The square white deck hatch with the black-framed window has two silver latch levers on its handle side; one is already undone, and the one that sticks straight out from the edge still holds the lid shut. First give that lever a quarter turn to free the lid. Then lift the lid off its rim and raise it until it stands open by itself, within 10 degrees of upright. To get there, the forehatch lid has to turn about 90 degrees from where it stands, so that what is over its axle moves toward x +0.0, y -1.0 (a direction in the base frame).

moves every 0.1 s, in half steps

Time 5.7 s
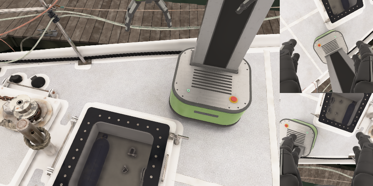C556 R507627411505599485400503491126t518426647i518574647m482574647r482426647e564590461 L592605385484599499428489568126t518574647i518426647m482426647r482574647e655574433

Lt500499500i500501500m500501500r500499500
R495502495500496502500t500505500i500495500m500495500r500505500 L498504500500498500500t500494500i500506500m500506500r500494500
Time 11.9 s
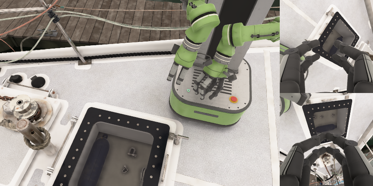C556 R532667380474595483470475408000t518492646i518505647m482505647r482493646e557636461 L565688376472587460414459470030t518523647i518477647m482477647r482523647e653641430

R500542500t500503499e500542500 L500542502e500542500
R500540502e500542500 L500540500e500542500
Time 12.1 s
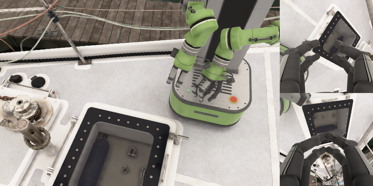C556 R532672380474595483470475408000t518492646i518505647m482505647r482493647e557640461 L565693377472587460414459470030t518523647i518477647m482477647r482523647e653646430

R500540502e500542500 L500540500e500542500
R502540500i500496498r500505498e500542500 L500540500e500542500
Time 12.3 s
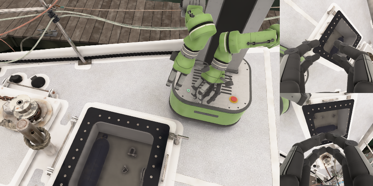C556 R532677380474595483470475408000t518492646i518505647m482505647r482493647e557644461 L565698376472587460414459470030t518523647i518477647m482477647r482523647e653650430

R502540500e500540498 L502540500e500542500
R500540500e500540500 L502540500e500542500
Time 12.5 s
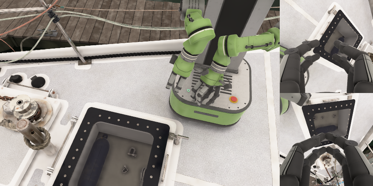C556 R532681380474595483470475408000t518492646i518505647m482505647r482493647e557649461 L565702376472587460414459470030t518523647i518477647m482477647r482523647e653654430

R500540502m500496498e500542500 L502540502e500542500
R500536500e500542498 L500536502e500542500
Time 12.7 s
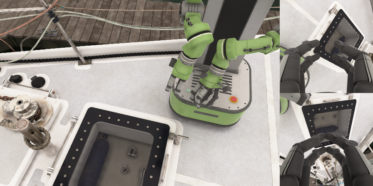C556 R532685380474595483470475408000t518492646i518505647m482505647r482493647e557653461 L565707377472587460414459470030t518523647i518477647m482477647r482523647e653659430

R502526500t500502499e499536496 L500528500e498540500
R502518500r500504498e499524496 L500518500e498526500
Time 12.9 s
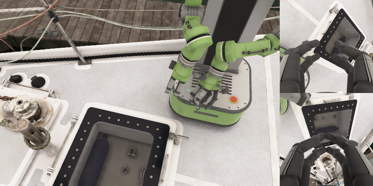C556 R532688380474595483470475408000t518492646i518505646m482505647r482493647e557657461 L565709376472587460414459470030t518523647i518477647m482477647r482523647e653663430

Le500514500
hold
